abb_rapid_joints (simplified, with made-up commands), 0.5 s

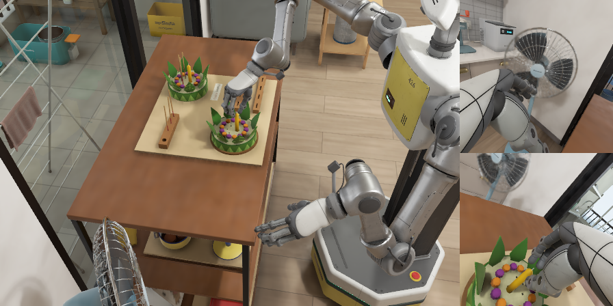R joints 87 75 -104 129 26 -40 84, 617 -183 140, 18 8 -98, 89 42 20, 20, tips 15 32 135, 26 68 135, 7 69 136, -10 43 71. L joints 24 24 14 136 25 -100 67, 600 341 229, 50 -53 -68, -78 -62 -9, 104, tips 9 10 133, 25 -112 135, 7 -113 135, -11 -113 131. Torso joints 690. Camera 793 961 1155, -9 -68 -73, -99 16 -3
T_ROB_R: MoveAbsJ [86.9,75.3,-103.8,129.3,26.1,-39.5,84.3], v10, fine, tool0;
T_ROB_R: g_MoveTo 20.3;
T_ROB_R: Set_thumb [15.5,32.2,134.7];
T_ROB_R: Set_index [26.1,68.4,135.2];
T_ROB_R: Set_middle [7.0,69.0,135.6];
T_ROB_R: Set_ring [-10.4,43.1,70.9];
T_ROB_L: MoveAbsJ [24.4,23.7,13.8,136.4,25.1,-100.1,67.3], v10, fine, tool0;
T_ROB_L: g_MoveTo 103.7;
T_ROB_L: Set_thumb [8.8,9.9,133.1];
T_ROB_L: Set_index [24.9,-112.4,134.9];
T_ROB_L: Set_middle [6.5,-112.7,135.3];
T_ROB_L: Set_ring [-11.4,-113.2,131.3];
Set_torso [689.7];

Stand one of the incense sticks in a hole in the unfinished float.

T_ROB_R: MoveAbsJ [101.1,68.8,-109.3,113.2,54.1,-35.2,70.8], v300, fine, tool0;
T_ROB_R: Set_thumb [16.0,32.3,134.7];
T_ROB_R: Set_middle [7.0,69.1,135.5];
T_ROB_R: Set_ring [-10.4,43.2,70.3];
T_ROB_L: MoveAbsJ [24.3,23.6,13.8,136.4,25.1,-99.9,67.2], v10, fine, tool0;
Set_torso [690.9];
